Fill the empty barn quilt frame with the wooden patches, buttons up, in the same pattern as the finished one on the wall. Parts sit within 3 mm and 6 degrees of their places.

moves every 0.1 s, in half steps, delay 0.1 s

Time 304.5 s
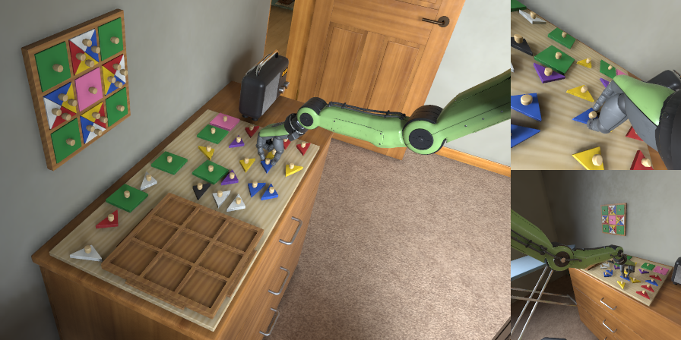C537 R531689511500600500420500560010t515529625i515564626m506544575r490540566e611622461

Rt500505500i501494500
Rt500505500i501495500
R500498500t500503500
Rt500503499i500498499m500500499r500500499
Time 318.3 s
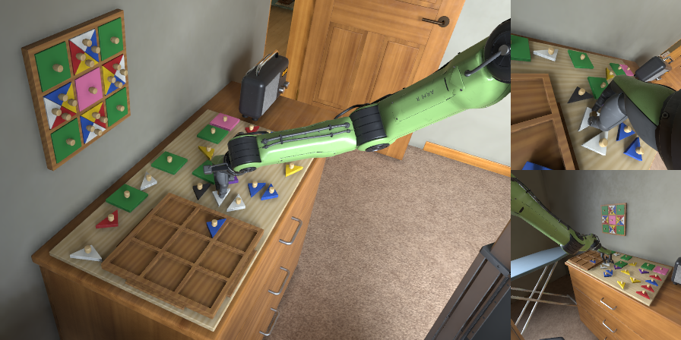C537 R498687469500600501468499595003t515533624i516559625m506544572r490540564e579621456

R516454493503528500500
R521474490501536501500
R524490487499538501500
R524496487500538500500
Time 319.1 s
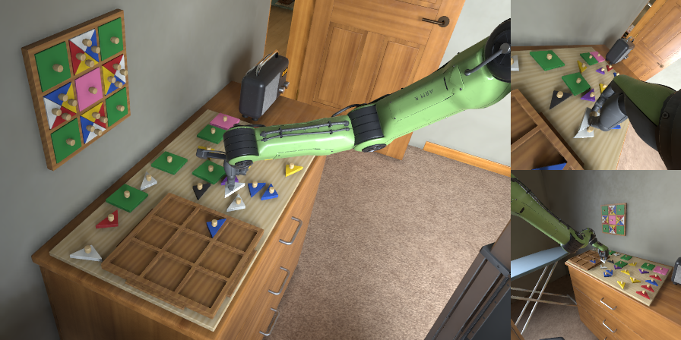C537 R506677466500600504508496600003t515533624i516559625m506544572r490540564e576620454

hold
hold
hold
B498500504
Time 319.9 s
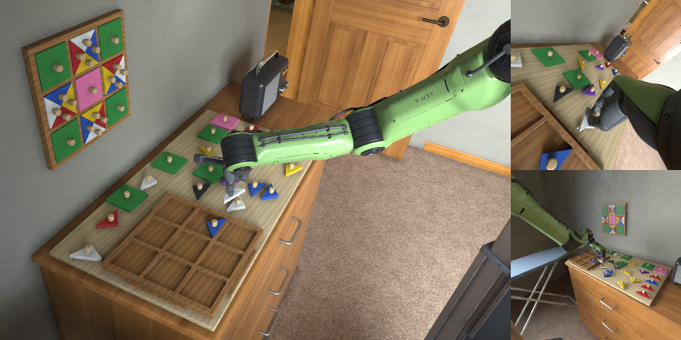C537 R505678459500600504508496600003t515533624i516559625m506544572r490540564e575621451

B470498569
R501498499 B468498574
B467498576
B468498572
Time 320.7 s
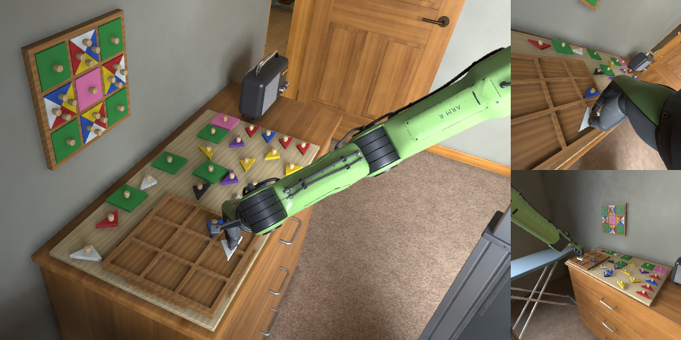C537 R508677413499600503469496595003t515533624i516559625m506544572r490540564e575621432

B494500513
hold
hold
R500500500
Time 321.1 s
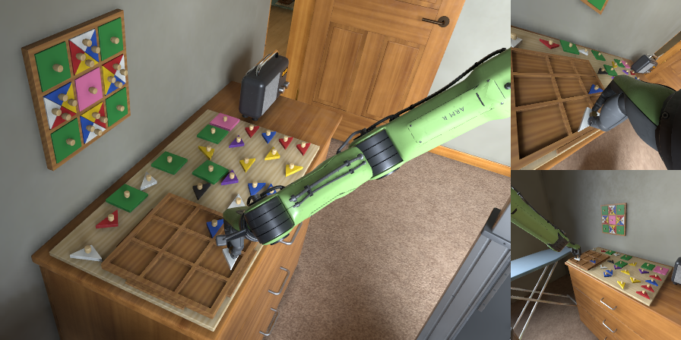C537 R508677411499600504467496594003t515533624i516559625m506544572r490540564e575621431

hold
hold
hold
hold
R500506506500504500500
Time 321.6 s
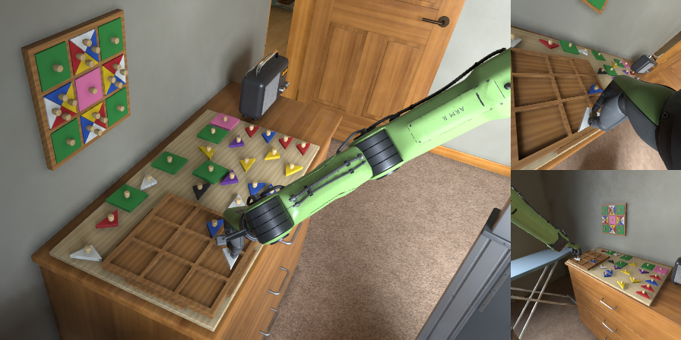C537 R508677411498600504467496594003t515533624i516559625m506544572r490540564e575621431

R503510511501506501500
R504516510
R501518504500502500500
R500514500
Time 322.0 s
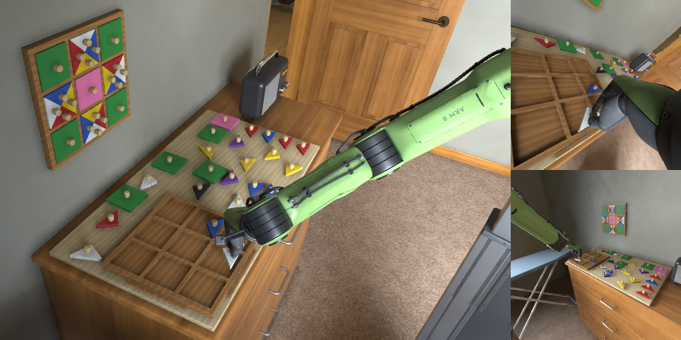C537 R509680412498600504470496595003t515533624i516559625m506544572r490540564e576621431

R500506497500500500500
hold
hold
R500500500500500500500
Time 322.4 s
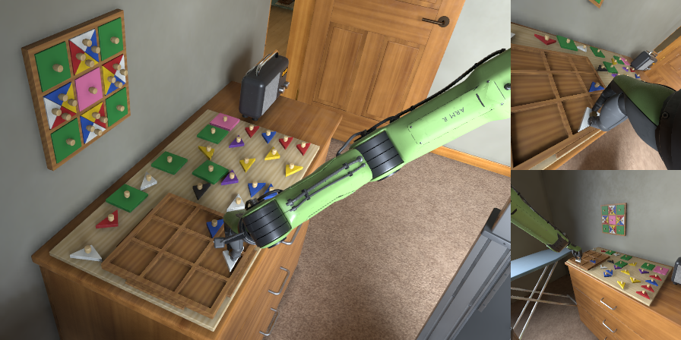C537 R509681412498600503470496595003t515533624i516559625m506544572r490540564e576621430

R500500500
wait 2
R500508500499502501500
R499516499497502503500
R499522499496502501500
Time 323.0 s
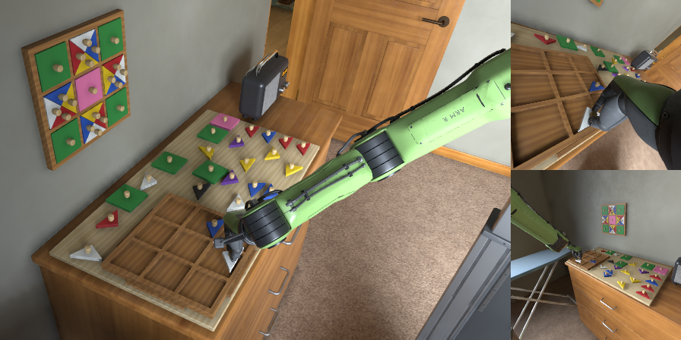C537 R508682412498600503470497595003t515533624i516559625m506544572r490540564e576621430

R499522499
R501518499
R503512500
R503506500500500500500
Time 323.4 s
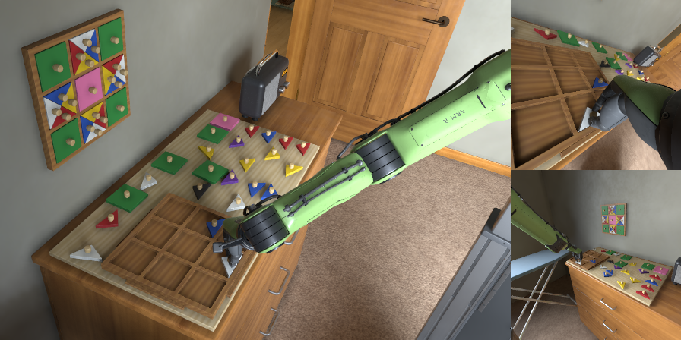C537 R508686412498600501471499596003t515533624i516559625m506544572r490540564e577622429

R503504500
hold
hold
hold
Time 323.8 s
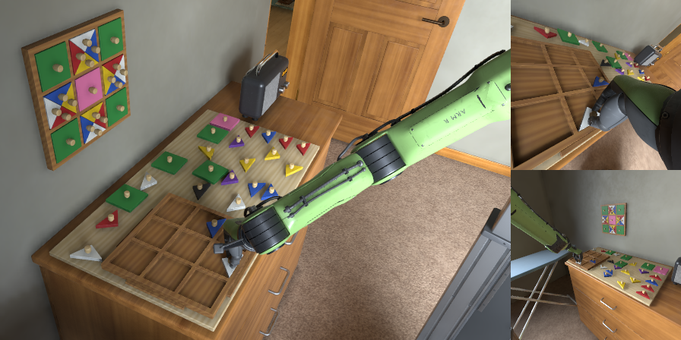C537 R509687412498600500471499596003t515533624i516559625m506544572r490540564e577622429

R500498500i500499500
Rt500499500i500499500
R500496500t500498500i500502500
Rt500497500i500503500
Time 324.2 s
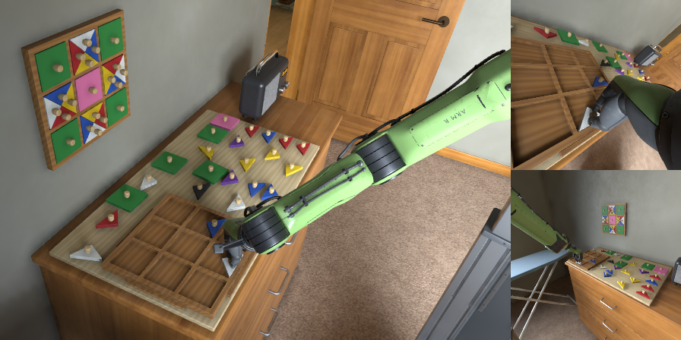C537 R509687412498600501471499596004t515532624i516559626m506544572r490540564e577622429

R500488500t500496500i500505500
R499478501501498501500t500496500i499505500m500500501r500500501
R491466517506490506500i499504500
R483466537510482507500m500500502r500500502
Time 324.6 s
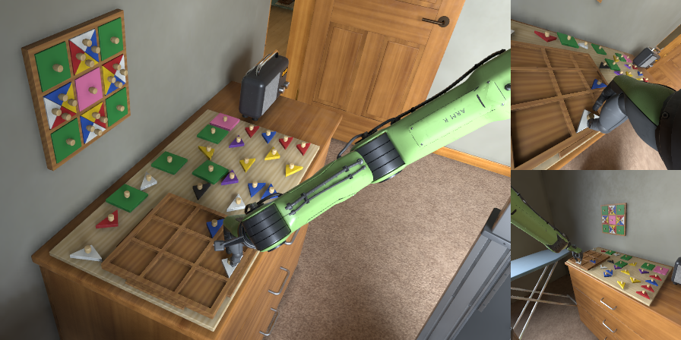C537 R508684412497600502470497595011t515528624i516564625m506544572r490540564e576622430

R474478554511474509500
R470492563510468510500
R471500568510464510500
R473500566510462510500
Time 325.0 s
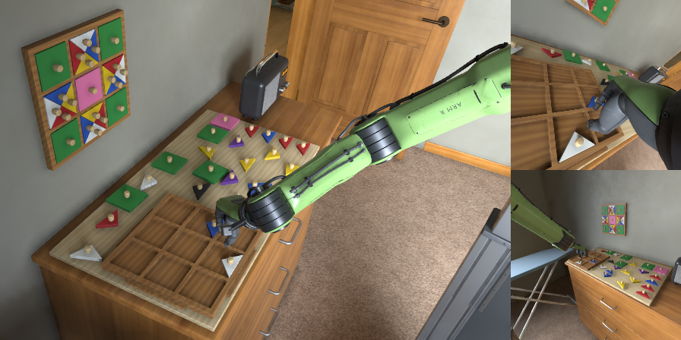C537 R503680424490599508453488587012t515527624i516565625m506544574r490540566e577619441

R478500563510464510500
R483498562510464510500
R487498561508464509500
R490500561507462507500
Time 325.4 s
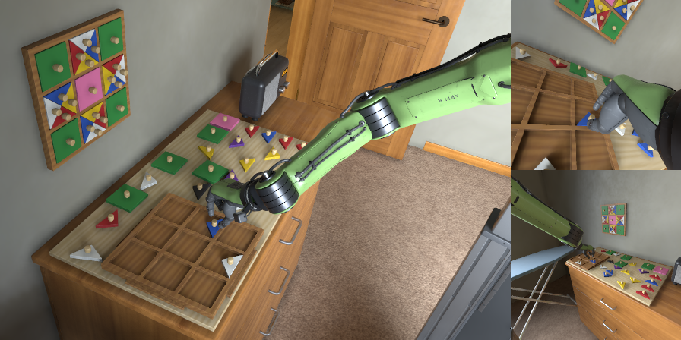C537 R497680439480597511431478568012t515527624i516566625m506544574r490540566e579609459

R495500558503462506500
R498500558503462503500
R500500557501462499500
R500500554500462494500
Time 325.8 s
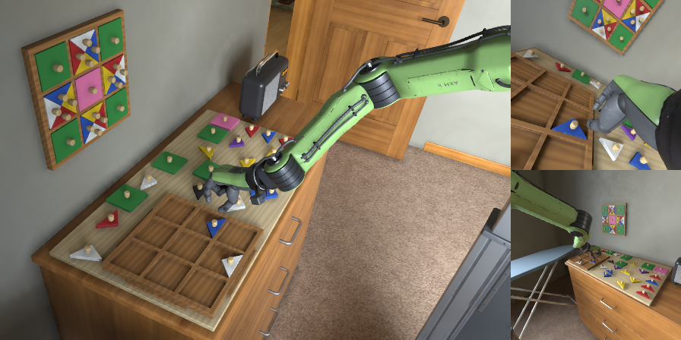C537 R497680449475597507417475550012t515527624i516566625m506544574r490540566e579600469

R501498550500462492500
R503498545502464487500
R505500542504464484500
R505500540507464484500
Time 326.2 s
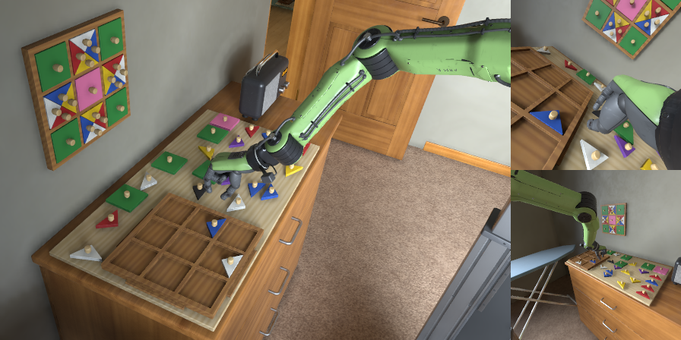C537 R497680459481598502405481526012t515527624i516566625m506544574r490540566e576586475

R507500535507466484500
R507500533504466484500
R507500533503464486500
R510500533500464486500
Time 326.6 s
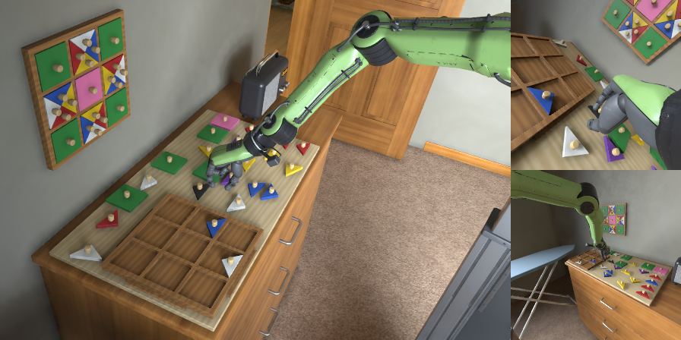C537 R499680466491600503400491500012t515527624i516566625m506544574r490540566e573579476

R512500533499464487500
R518500533496462490500
R524500530494462491500
R531498529494462494500
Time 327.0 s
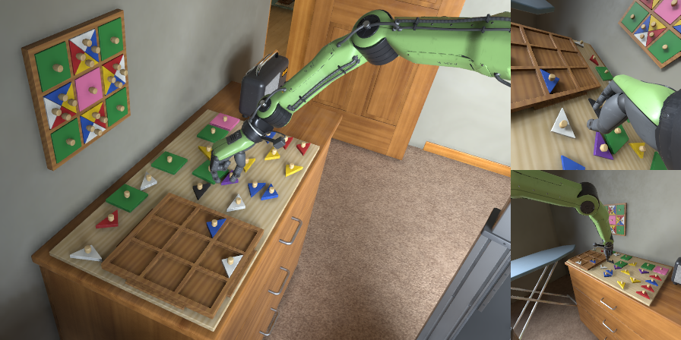C537 R502680473499600500403499474012t515527624i516566625m506544574r490540566e574579477

R539500529493462496500
R545500529494462497500
R551500526496462499500
R552498522497464497500
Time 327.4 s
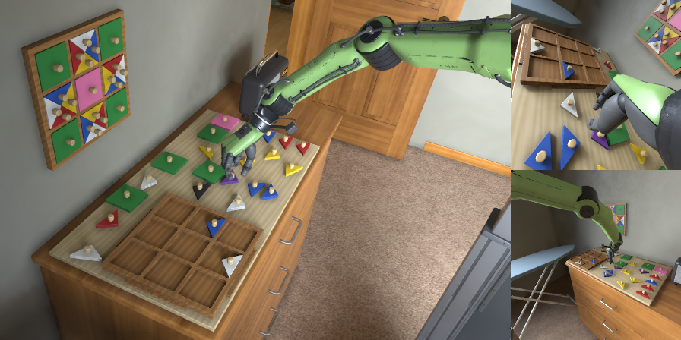C537 R510680479502600497414500449012t515527624i516566625m506544574r490540566e577582478

R549498516497470497500
R542498512499476496500
R532500507500484497500
R520500503500490497500
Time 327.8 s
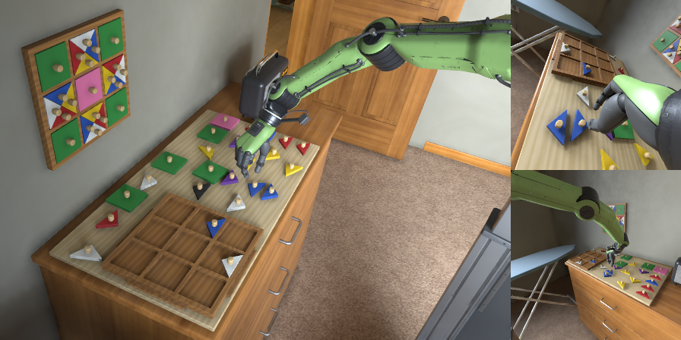C537 R519680482504600496426500433012t515527624i516566625m506544574r490540566e580583480

R510500501
R503498500500498500500
hold
hold
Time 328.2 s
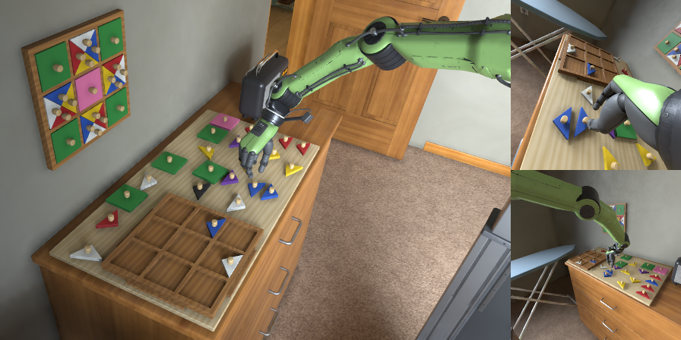C537 R521680483505600496428501431012t515527624i516566625m506544574r490540566e580583480

R501510499501504501500
R503520500503508503500
R506534500503514506500
R506540500504516507500
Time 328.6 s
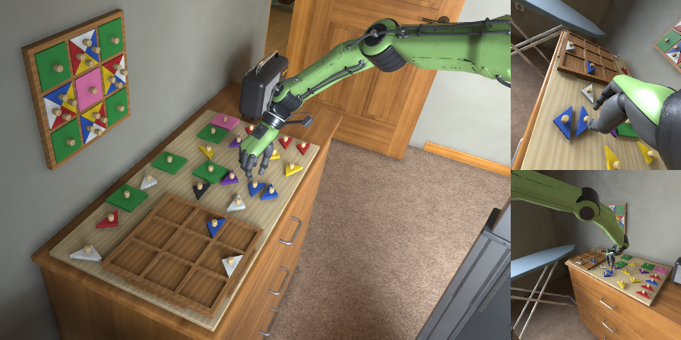C537 R521682483503600497426500433012t515527624i516566625m506544574r490540566e581584480

R501534499503514506500
R500520500501508504500
R500510500501504501500
hold
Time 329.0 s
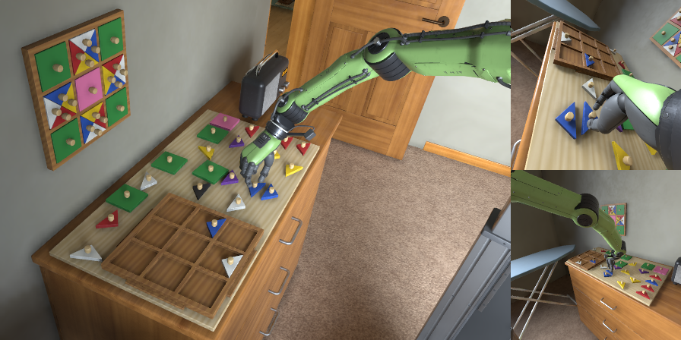C537 R522688483499600498420498440012t515527624i516566625m506544574r490540566e584588480

hold
hold
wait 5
R497502500501502501500t500506500i500495500
R497504500
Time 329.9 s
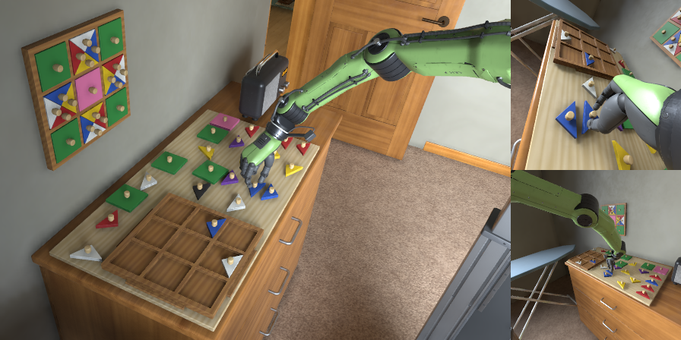C537 R522689483499600499420499440012t515527624i516565625m506544574r490540566e585589480

Ri500495500
Rt500505500i500495500
Rt500504500i500495500
Rt500502500
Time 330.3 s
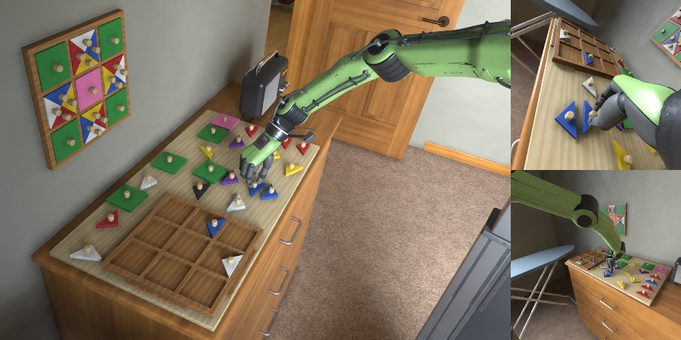C537 R521689483499600499419499441003t515534625i515560626m506544574r490540566e585589480

Ri500497499m500499499
R500498500t500502499r500500499
R500488500497498497500i500498499m500500498r500500498
R496474499496496493500i500499499
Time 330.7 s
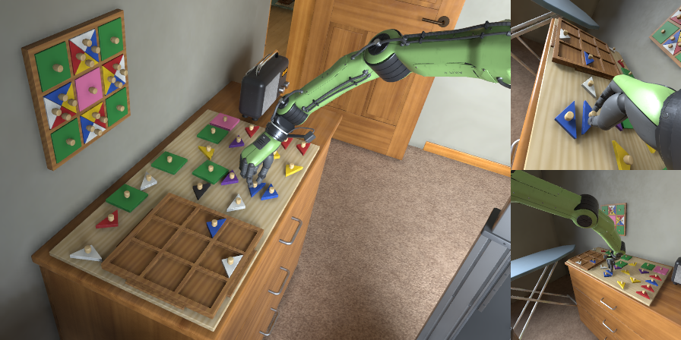C537 R521689483499600499420499441003t515533625i516559626m506543573r490540565e585589480

R484450496492496489500
R470436487489500486500
R445452473492516491500
R427480457499530501500
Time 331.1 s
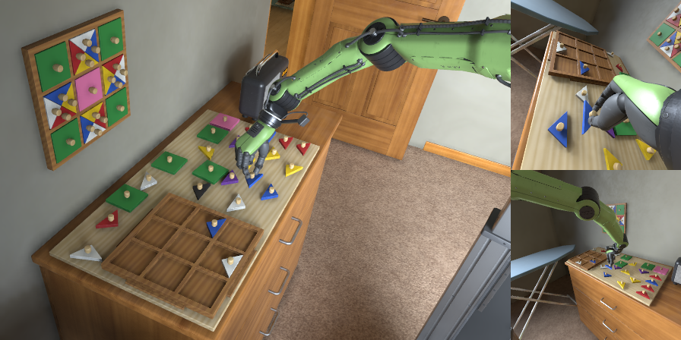C537 R517679481507600493420501440003t515534624i516560625m506544572r490540564e580583480

R427498449504538507500
R435500446508538506500
R451500447510538507500
R462500447511538509500
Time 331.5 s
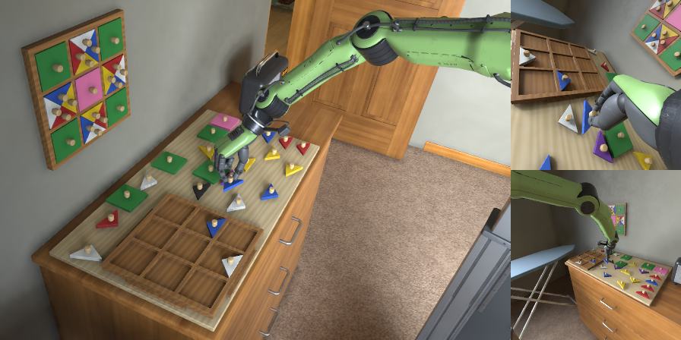C537 R503678471502600495407500463003t515534624i516560625m506544572r490540564e574579477

R474498447510538513500
R482498448507536516500
R489496446504536518500
R493498445500536520500
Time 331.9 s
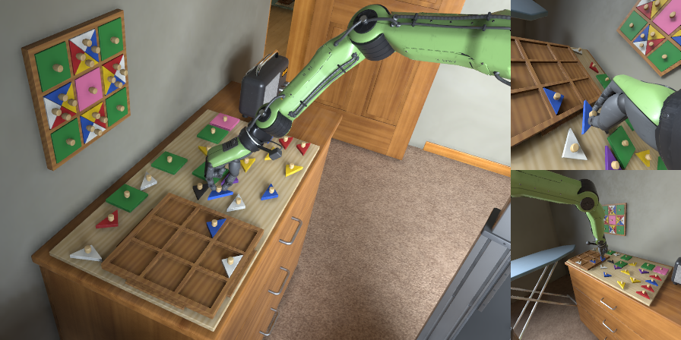C537 R497678460493600502401493488003t515534624i516560625m506544572r490540564e571576475

R493498442497536520500
R493500439496536518500
R493500433497536517500
R492500426498538513500
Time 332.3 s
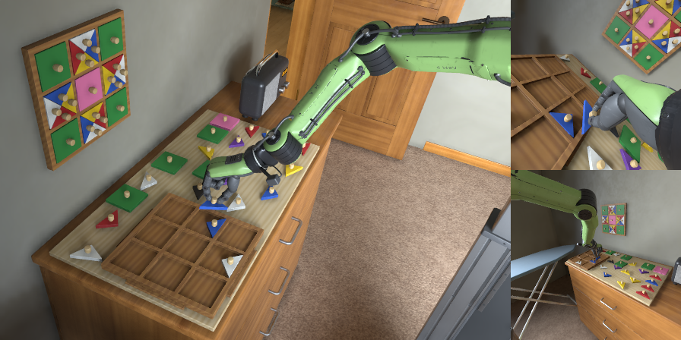C537 R496678448480598503403480514003t515534624i516560625m506544572r490540564e574584475

R495500421501538507500
R498500418501540499500
R503500418499540493500
R508500419494538489500
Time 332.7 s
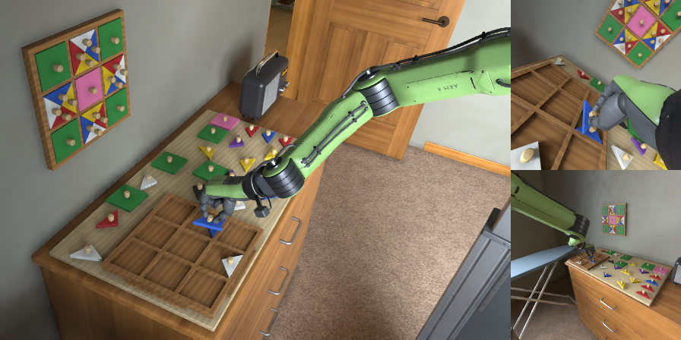C537 R495678432479597509411478540003t515534624i516560625m506544572r490540564e578603465

R515500421492536486500
R520500424492532486500
R522502434492528486500
R520508446493522487500
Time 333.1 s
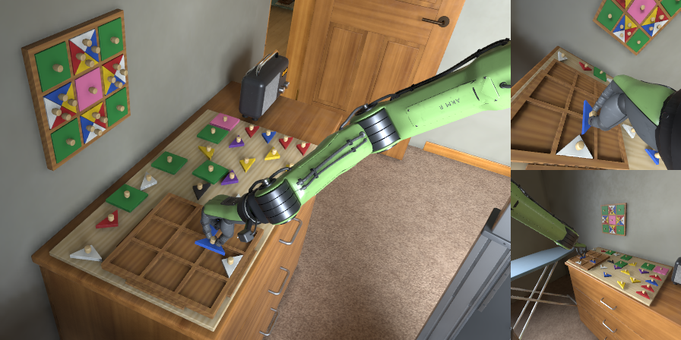C537 R499678416491599507422489561003t515534624i516560625m506544572r490540564e578616448

R513514468494512491500
R507516484496504496500
R503512497
R500506500
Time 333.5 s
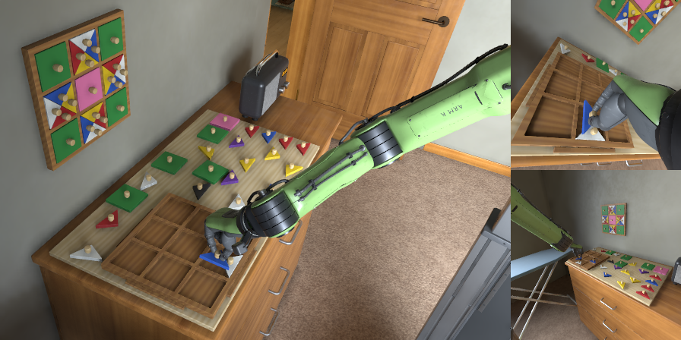C537 R501681410497600504426495568003t515534624i516560625m506544572r490540564e577620439

R500502500500500500500
hold
hold
hold
